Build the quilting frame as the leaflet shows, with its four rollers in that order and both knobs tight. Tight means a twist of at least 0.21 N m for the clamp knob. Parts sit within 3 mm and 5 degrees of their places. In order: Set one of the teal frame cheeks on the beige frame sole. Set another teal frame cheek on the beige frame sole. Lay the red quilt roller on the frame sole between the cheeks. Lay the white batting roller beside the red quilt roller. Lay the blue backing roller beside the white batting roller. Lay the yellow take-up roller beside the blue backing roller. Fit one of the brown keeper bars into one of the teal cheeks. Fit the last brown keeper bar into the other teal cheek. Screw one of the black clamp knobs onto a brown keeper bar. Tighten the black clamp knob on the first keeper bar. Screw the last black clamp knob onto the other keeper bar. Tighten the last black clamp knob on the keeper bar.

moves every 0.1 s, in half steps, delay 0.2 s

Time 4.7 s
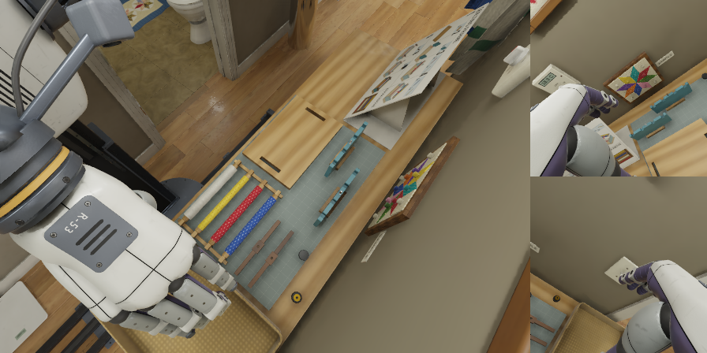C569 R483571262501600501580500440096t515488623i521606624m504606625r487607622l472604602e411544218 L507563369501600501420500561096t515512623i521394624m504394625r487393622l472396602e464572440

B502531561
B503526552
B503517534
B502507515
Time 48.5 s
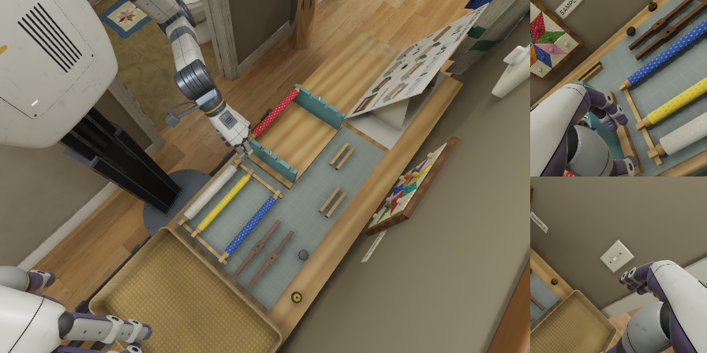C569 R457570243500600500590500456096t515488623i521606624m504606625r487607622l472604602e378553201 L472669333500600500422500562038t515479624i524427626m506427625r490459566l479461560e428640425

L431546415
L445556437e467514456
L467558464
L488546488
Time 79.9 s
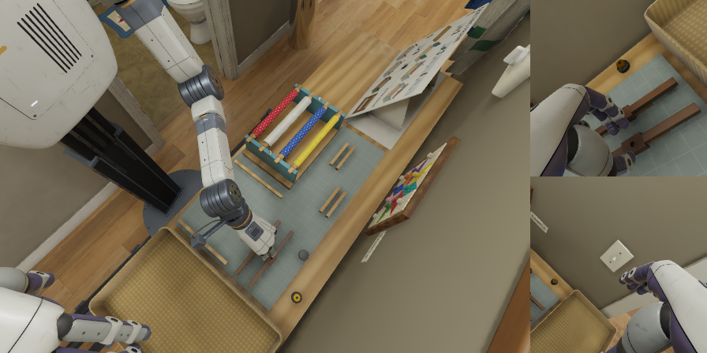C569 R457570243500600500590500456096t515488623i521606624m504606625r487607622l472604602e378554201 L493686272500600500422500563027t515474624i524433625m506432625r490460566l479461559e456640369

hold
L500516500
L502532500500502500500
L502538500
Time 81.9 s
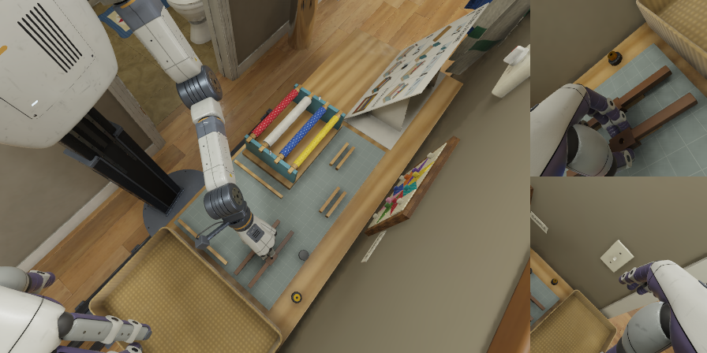C569 R457570243500600500590500456096t515488623i521606624m504606625r487607622l472604602e378554201 L493693272500600500423500564018t515470624i524437625m506437625r490460566l479461559e455641369

L500486500t501486496m499507498r500500497l501499497
L500464500r500500497l501499498
L506436508500496500500i499507498l501499498
L512414524502490500500r500500497l500500498e518494516
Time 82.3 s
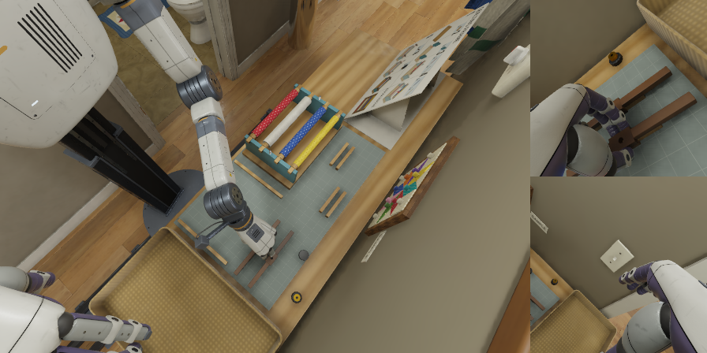C569 R457570243500600500590500456096t515488623i521606624m504606625r487607622l472604602e378554201 L493691272500600500423500564017t515469624i524438625m506438625r490460562l479460556e455641369

L523410552500482500500e518498530
L533420580500470500500r500499497l500500498e513502544
L544444603500460500500e511504556
L550460615502456500500e523496568
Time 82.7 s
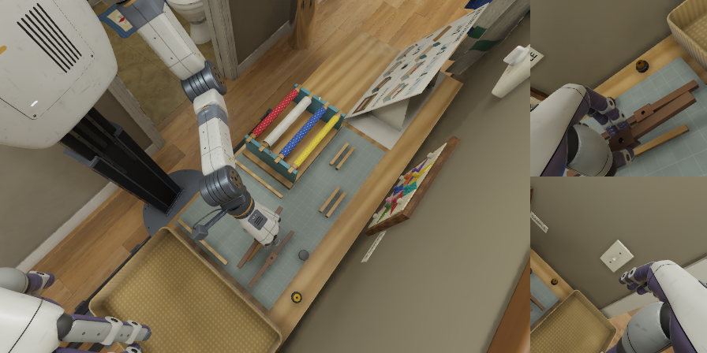C569 R457571243500600500590500456096t515488623i521606624m504606625r487607622l472604602e378554201 L497673281500600499416500554017t515469624i524438625m506438625r490460559l479460553e458641375

L554474621502452500500r500499498l500499499e509500566
L552482621502450500500e491504556
L552486621500448502500e485506550
L554486621502446500500r499498499l500499499e491502548
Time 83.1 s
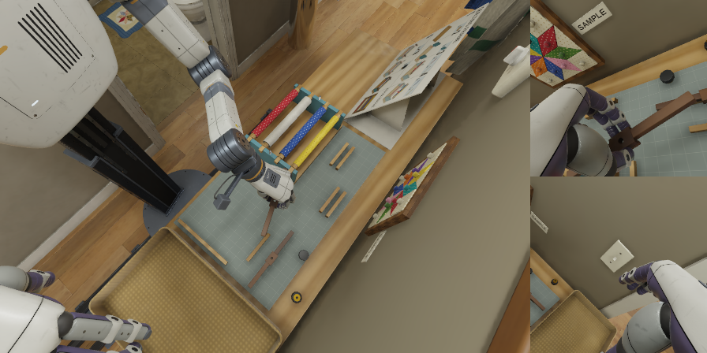C569 R457570244500600500590500456096t515488623i521606624m504606625r487607622l472604602e378554201 L506667302500600500404500528017t515469624i524438625m506438625r490459557l478459552e460641385

L554486621502446500500e493498544
L554486623502444500500e495496540
L554486625500444500500e499496538
L552486621502446500500e500496534
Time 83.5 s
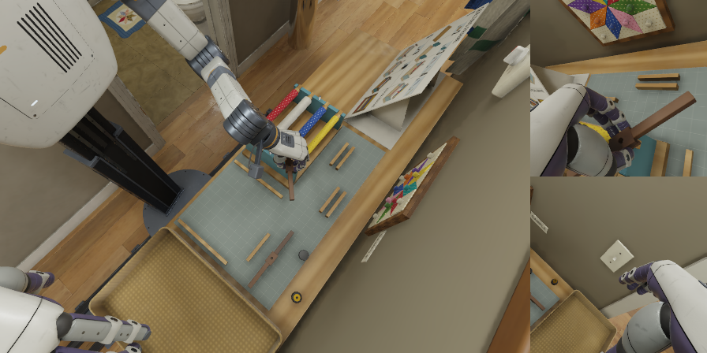C569 R457570243500600500590500456096t515488623i521606624m504606625r487607622l472604602e378553201 L517664326500600500400500492017t515469624i524438625m506438625r490457556l478458551e457641395

L552484621502448500500e504492530
L554484621502448500500e506490528
L554486621502450500500e510488530
L552488621502454500500
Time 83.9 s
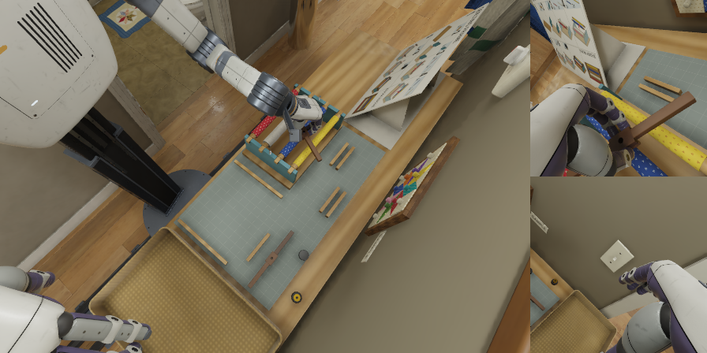C569 R457570243500600500590500456096t515488623i521606624m504606625r487607622l472604602e378553201 L527661351500600500410500455017t515469624i524438625m506438625r490457556l478458551e457640403

L550494615500458500500
L546504607500464500500
L535518583502474500500
L523532554502484498500
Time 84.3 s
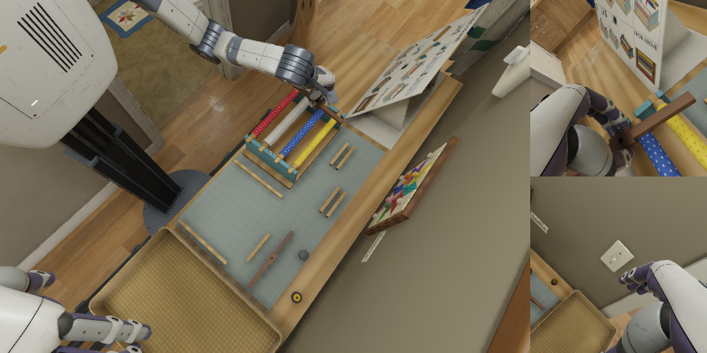C569 R457570243500600500590500456096t515488623i521606624m504606625r487607622l472604602e378553201 L538659375500600499429499430017t515469624i524438625m506438625r490457556l478458551e459638408

L510530524
L504516508
hold
L500500500
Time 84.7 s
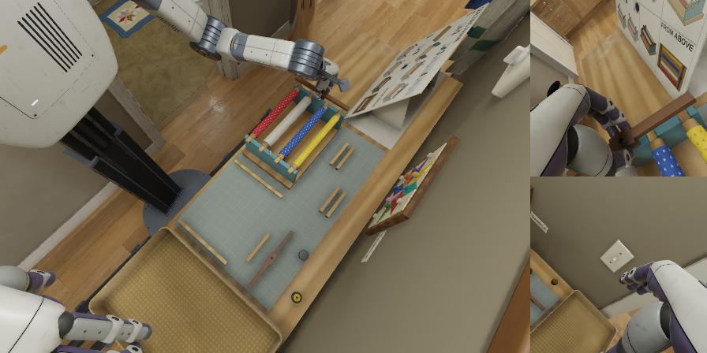C569 R457570243500600500590500456096t515488623i521606624m504606625r487607622l472604602e378553201 L542664385500600500436500423017t515469624i524438625m506438625r490457556l478458551e459637411

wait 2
L500504500500500502500
L498508502
L498512502500502502500
L498512502
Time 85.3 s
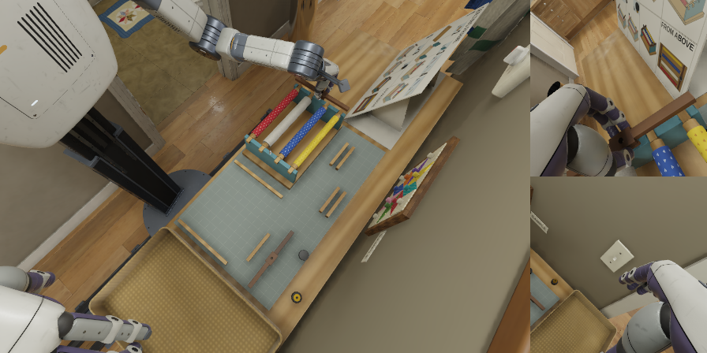C569 R457570243500600500590500456096t515488623i521606624m504606625r487607622l472604602e378553201 L542664385500600500436500423017t515469624i524438625m506438625r490457556l478458551e458637411

L500512500
L500512500t500487496m500507497e502498504
L500512500
L500512500
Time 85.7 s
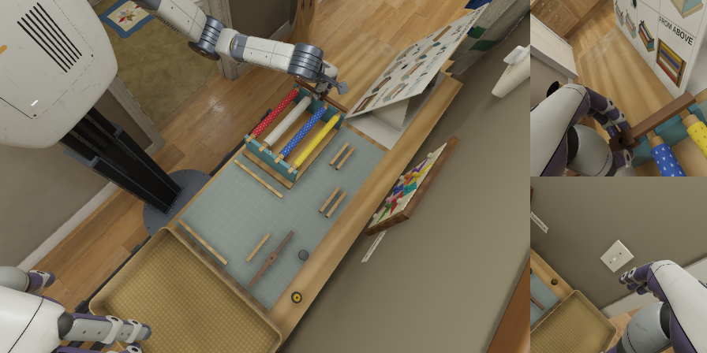C569 R457570243500600500590500456096t515488623i521606624m504606625r487607622l472604602e378553201 L541667385499600500435500424017t515469624i524438625m506438625r490457556l478458551e458638411

L500512498
L500512500
L498510500
L498508500
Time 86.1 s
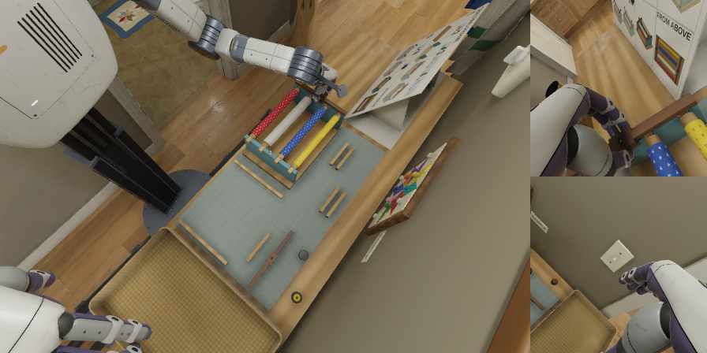C569 R457570243500600500590500456096t515488623i521606624m504606625r487607622l472604602e378553201 L542670385499600500435500424017t514469624i524438625m506438625r490457556l478458551e457638412

L500506500
L500504500
hold
hold
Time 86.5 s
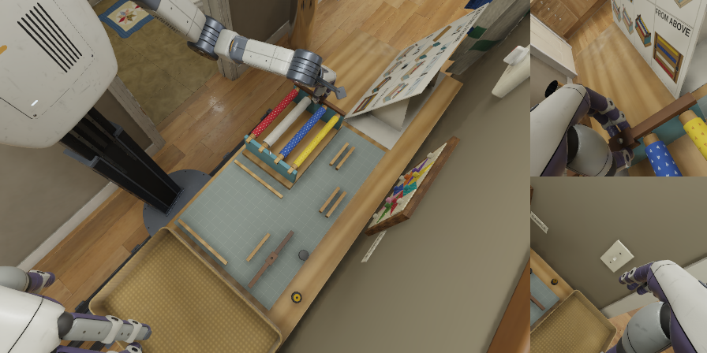C569 R457570243500600500590500456096t515488623i521606624m504606625r487607622l472604602e378553201 L541671385499600500435500424017t514469624i524438625m506438625r490457556l478458551e457638412

L500486498
L500472498
L502464500500498500500
L500468500
